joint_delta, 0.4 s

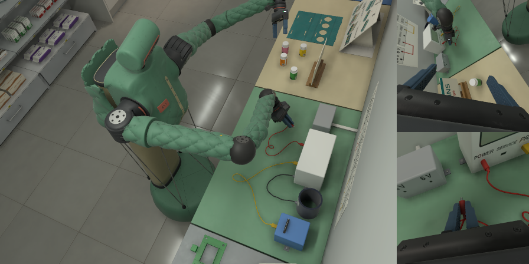R joints 91 -7 -115 96 -132 83 120, 676 299 61, 66 -6 -75, -9 -100 0, 12. L joints -26 56 57 109 -64 101 -124, 455 687 296, 31 -71 -63, -61 36 -71, 110. Torso joints 745. Base. Camera 967 -737 1649, -38 41 -83, 87 47 -16

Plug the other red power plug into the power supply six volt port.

R497463500401500407394488 L501502502501502501503500 T497 B500500500
